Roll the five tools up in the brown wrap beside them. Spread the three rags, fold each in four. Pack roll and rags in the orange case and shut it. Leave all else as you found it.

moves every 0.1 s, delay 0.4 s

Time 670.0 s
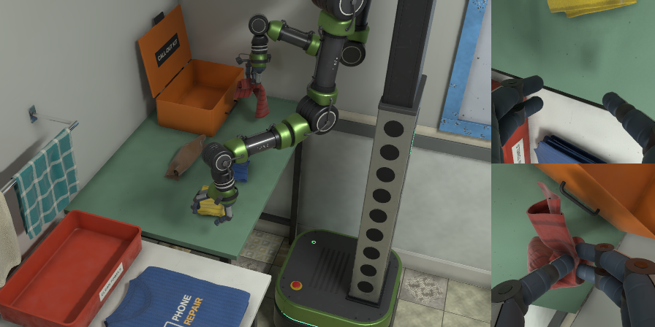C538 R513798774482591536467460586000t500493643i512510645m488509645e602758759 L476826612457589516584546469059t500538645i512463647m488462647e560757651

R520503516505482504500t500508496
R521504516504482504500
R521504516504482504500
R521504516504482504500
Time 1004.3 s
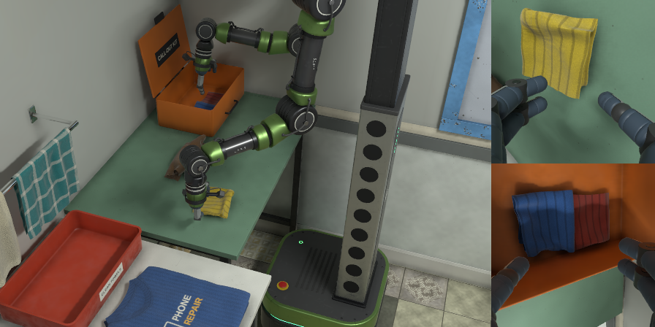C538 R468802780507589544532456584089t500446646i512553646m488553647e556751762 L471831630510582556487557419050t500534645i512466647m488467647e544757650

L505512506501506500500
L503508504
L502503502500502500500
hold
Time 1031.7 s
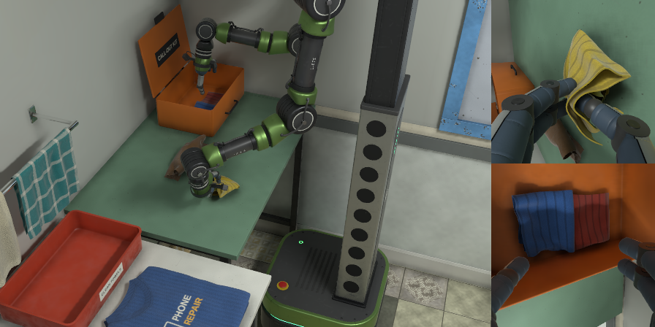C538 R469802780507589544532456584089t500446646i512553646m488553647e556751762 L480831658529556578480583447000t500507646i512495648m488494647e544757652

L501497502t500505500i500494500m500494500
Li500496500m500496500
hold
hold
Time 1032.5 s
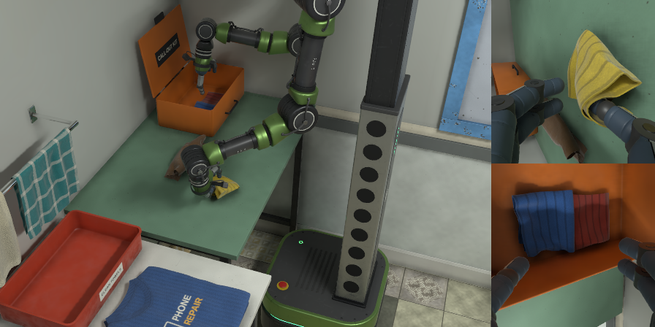C538 R468802780507589544532456584089t500446646i512553646m488553647e556751762 L480829659528556578480583447018t500518645i512483646m488483646e545757652

L501500500509500497500i500501500m500501500
L501500500508500497500
L501499500505500498500t500497500i500503500m500503500
L501500500504500499500t500495498i500503499m500503499
L501501499504500499500t500497500i500502500m500502500
L501501499503500499500t500494498i500504499m500504499
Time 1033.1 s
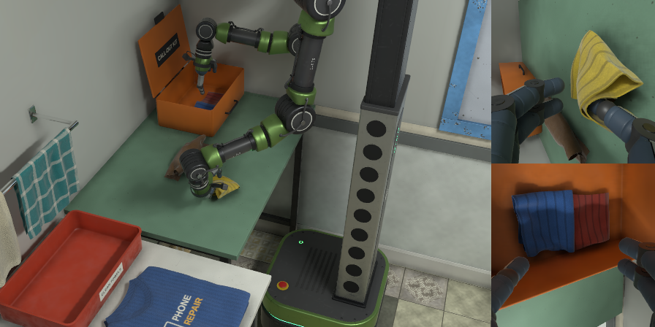C538 R469802780507589544532456584089t500446646i512553646m488553647e556751762 L480829659530549582483587454017t500518645i512483646m488483646e542757650

L501500499502500499500t500499501i500502501m500502501
L501501500503500499500t500498500i500501500m500501500
L501502499504500499500t500493497i500506498m500506498
L501503499503500499500t500496500i500504500m500504500
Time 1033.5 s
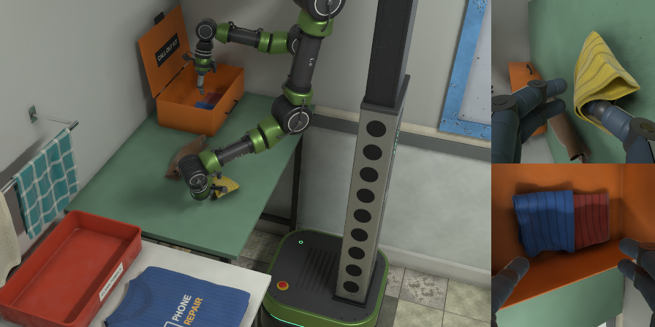C538 R469802780507589544532456584089t500446646i512553646m488553647e556751762 L480830659531545584484589458010t500514645i512487646m488487646e540757649

L500502499t500498501m500503501
Lt500500502i500502501m500502501
L501500500500500500500t500498501i500503501m500504501
Lt500496500i500504500m500505500
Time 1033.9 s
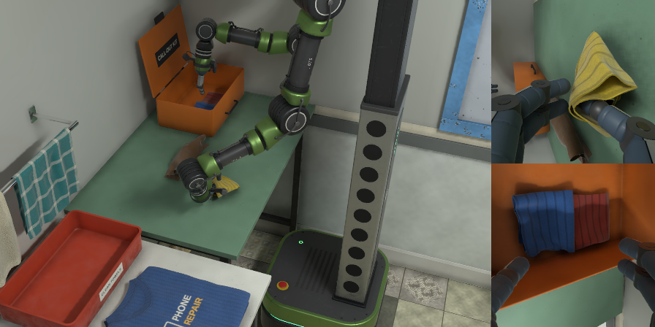C538 R469802780507589544532456584089t500446646i512553646m488553647e556751762 L480830658531541586486591461000t500508643i512491645m488491645e538756648

Lt500496500i500505500m500505500
Lt500495500i500506500m500506500
Lt500499499m500506499
Lt500492497i500506497m500507497
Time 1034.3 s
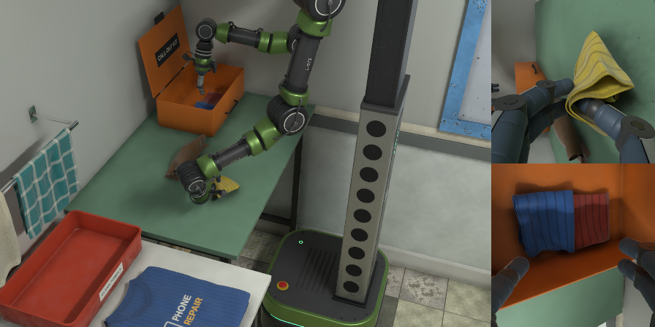C538 R468802780507589544532456584089t500446646i512553646m488553647e556751762 L480831658532541586486591462000t500508645i512493647m488493647e537756648

Lt500483491i500513493m500514493
Lt500476487i500518490m500519490
Lt500476486
L501497502499500501500t500476487m500519490
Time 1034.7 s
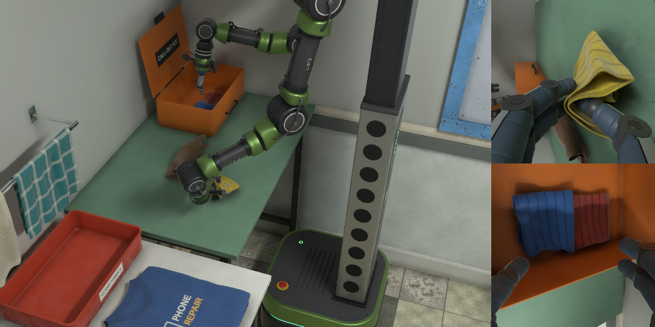C538 R469802780507589544532456584089t500446646i512553646m488553647e556751762 L480831658532541586486591462000t500509647i512495648m488495648e537756648

L502492503497500501500
L503487505495500502500
L503483506494500502500
L504482508494500502500
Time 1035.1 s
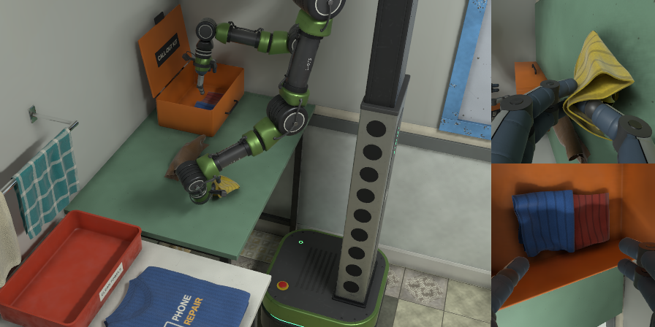C538 R469802780507589544532456584089t500446646i512553646m488553647e556751762 L480831658532541586486591462000t500507646i512496647m488496648e537756648

L503481508493500502500
L504480509493500503500
L503480509493500503500
L504479510494500503500
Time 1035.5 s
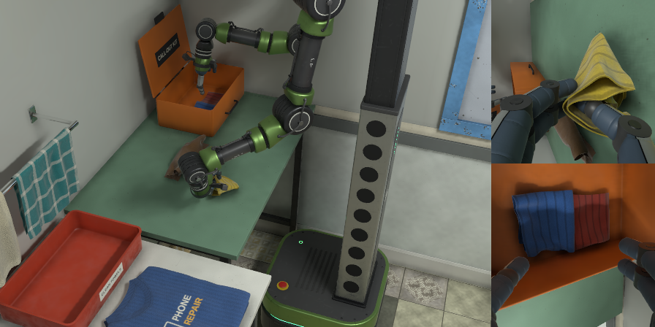C538 R468802780507589544532456584089t500446646i512553646m488553647e556751762 L480827660531547583484588456000t500507646i512496647m488496648e542757650

L504479510493500503500
L504479511493500504500
L505479512493499504500
L505479513494499504500
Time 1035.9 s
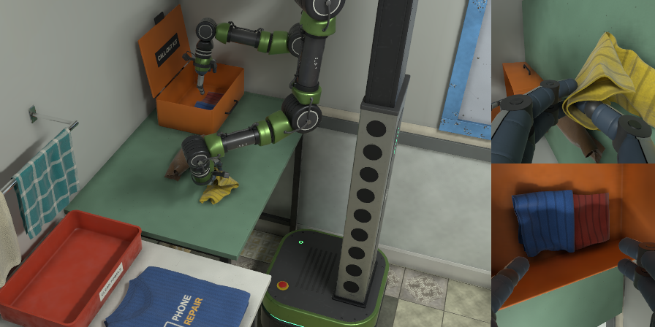C538 R469802780507589544532456584089t500446646i512553646m488553647e556751762 L481820663529555578481584449000t500507646i512496647m488496648e548758653

L505478513494498505500
L505479513495498505500
L504479513495498505500
L504479514495498505500
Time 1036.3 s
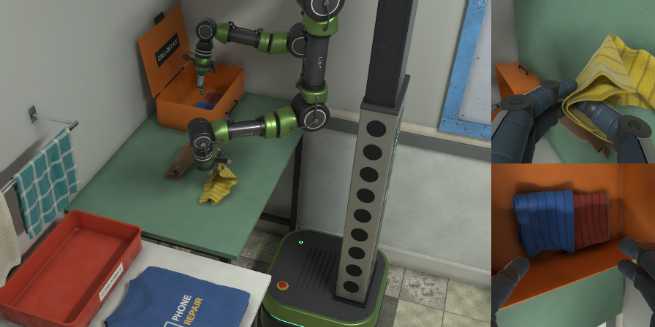C538 R469802780507589544532456584089t500446646i512553646m488553647e556751762 L482813666526563573478578441000t500507646i512496647m488496648e555758655

L504479513496498505500
L505479513497497505500
L505479512497497504500
L505480512497496504500
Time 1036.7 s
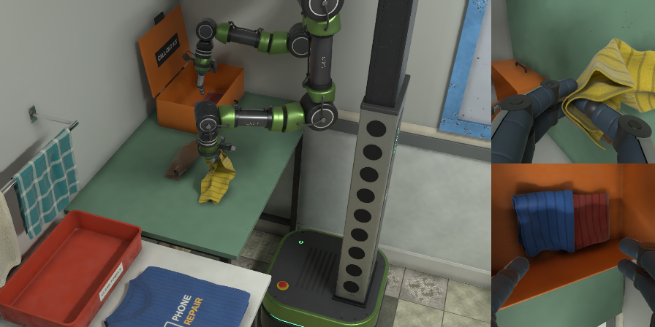C538 R469802780507589544532456584089t500446646i512553646m488553647e556751762 L483806671520569569474572435000t500507646i512496647m488496648e562757656

L504481511498496504500
L504481511499496504500
L504482511499495504500
L504483510499495503500
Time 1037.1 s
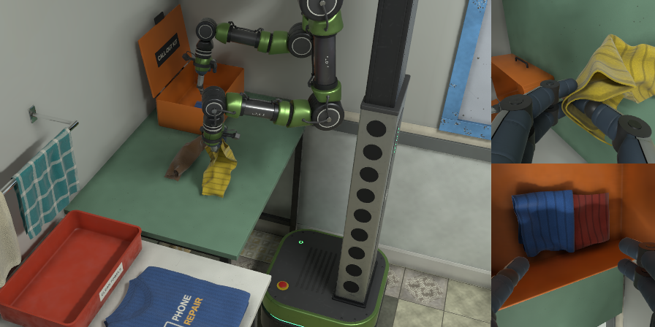C538 R469802780507589544532456584089t500446646i512553646m488553647e556751762 L484799675513574566473567431000t500506646i512496647m488496648e567757656

L504484510500495503500
L503484509500495503500
L503485508500496503500
L503489506500497502500
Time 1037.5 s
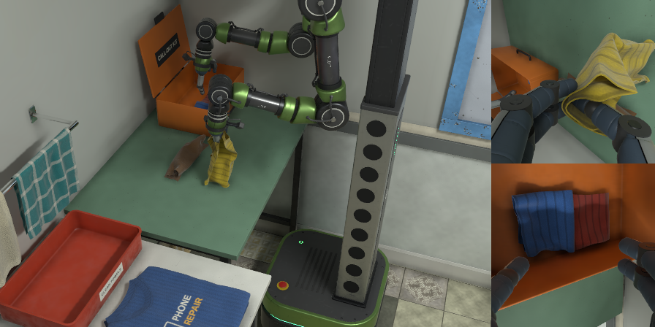C538 R469802780507589544532456584089t500446646i512553646m488553647e556751762 L485792679506576565474564428000t500506646i512496647m488496648e571756655

hold
hold
hold
hold
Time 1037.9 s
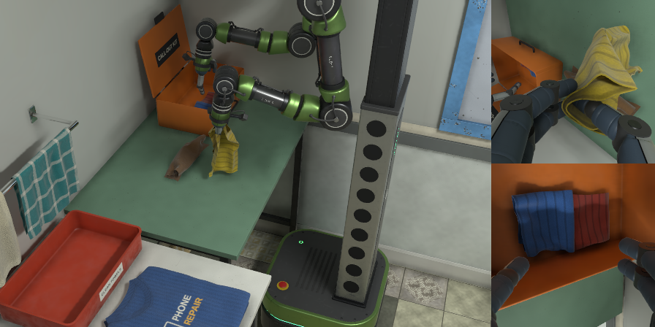C538 R469802780507589544532456584089t500446646i512553646m488553647e556751762 L486787682500576565475563426000t500506646i512496647m488496648e574756654

hold
hold
hold
hold
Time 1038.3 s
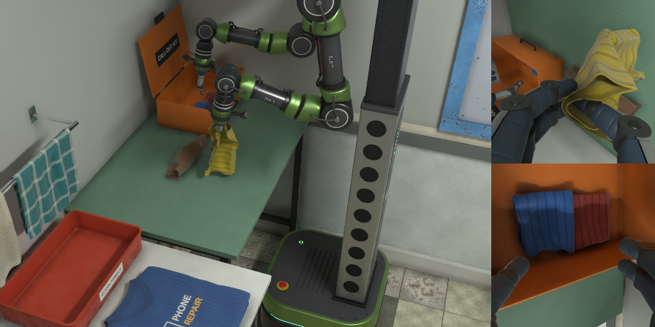C538 R469802780507589544532456584089t500446646i512553646m488553647e556751762 L486786683499576565476563426000t500506646i512496647m488496648e574756654

hold
hold
hold
hold
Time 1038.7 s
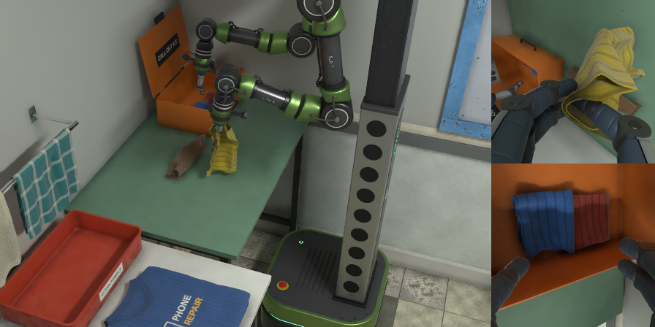C538 R469802780507589544532456584089t500446646i512553646m488553647e556751762 L486786683499576565476563426000t500506646i512496647m488496648e574756654

hold
hold
hold
hold
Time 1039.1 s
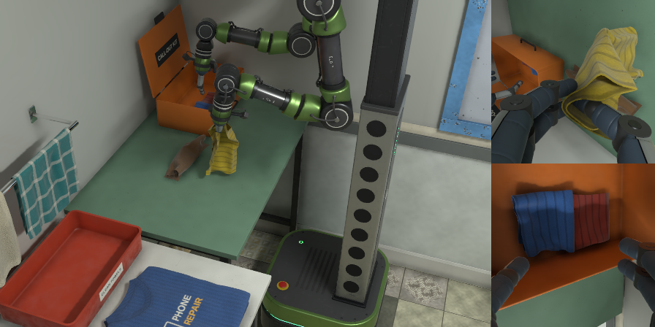C538 R469802780507589544532456584089t500446646i512553646m488553647e556751762 L486786683499576565476563426000t500506646i512496647m488496648e574756654

hold
hold
hold
hold
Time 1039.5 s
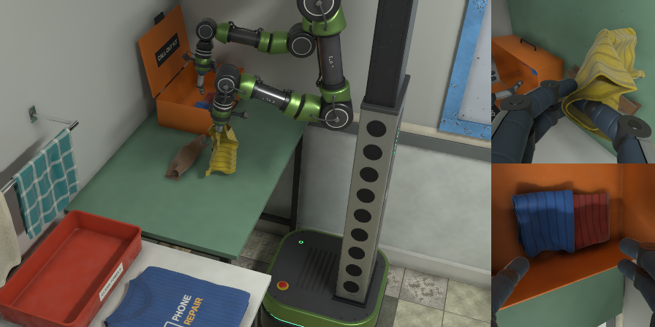C538 R469802780507589544532456584089t500446646i512553646m488553647e556751762 L486786683499576565476563426000t500506646i512496647m488496648e574756654

hold
hold
hold
hold
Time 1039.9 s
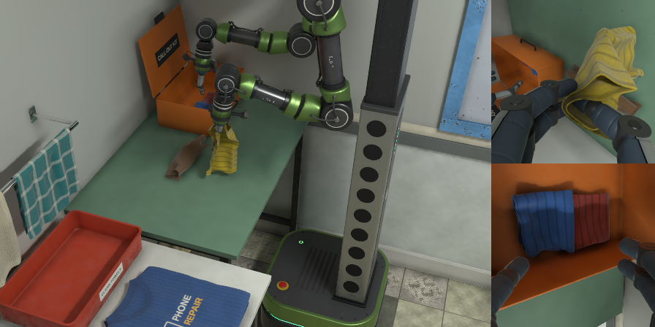C538 R469802780507589544532456584089t500446646i512553646m488553647e556751762 L486786683499576565476563426000t500506646i512496647m488496648e574756654

hold
hold
hold
hold
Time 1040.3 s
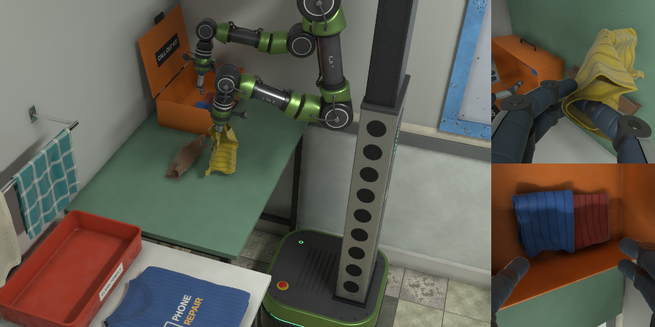C538 R469802780507589544532456584089t500446646i512553646m488553647e556751762 L486786683499576565476563426000t500506646i512496647m488496648e574756654

hold
hold
hold
hold
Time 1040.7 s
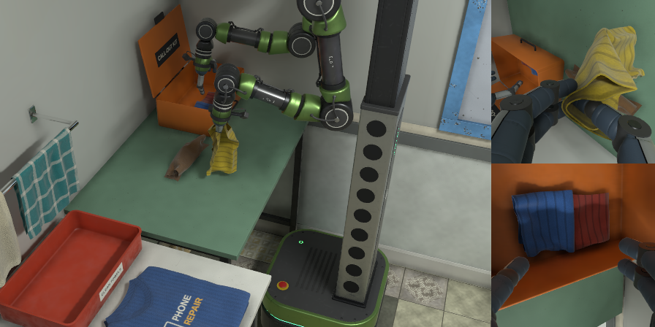C538 R469802780507589544532456584089t500446646i512553646m488553647e556751762 L486786683499576565476563426000t500506646i512496647m488496648e574756654

hold
hold
hold
L503499504501497500500
L505499508502494500500
